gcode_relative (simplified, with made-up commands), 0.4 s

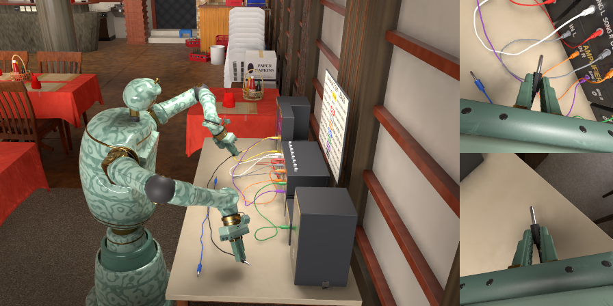R 549 -414 66, 25 -48 -84, -61 -75 24, 14. L 515 191 188, 50 22 -84, 71 -66 25, 14. Base. Camera 550 -1538 1013, -3 90 -43, 100 3 0

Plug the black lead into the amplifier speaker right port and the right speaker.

T1 G91 G1 X32.6 Y13.7 Z2.6 A-2.7 B2.8 C12.6 S0.0
T2 G91 G1 X57.0 Y-70.8 Z-7.4 A-3.3 B-3.2 C-15.8 S0.2
